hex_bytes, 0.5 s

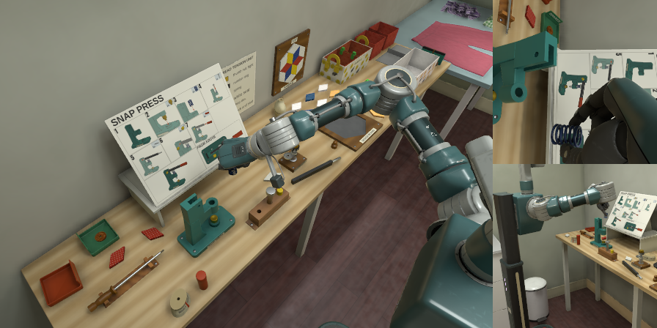R -35 677 593, -8 88 47, -99 0 -17, 10, tips 14 30 124, 15 64 125, 7 45 62, -10 43 56, -22 42 51. Base. Camera 1771, 1 75 67, 100 -1 0

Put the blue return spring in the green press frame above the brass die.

88E8CD8CC5D57AE43FFFF800800800800800800800800800800800800800800800800800800
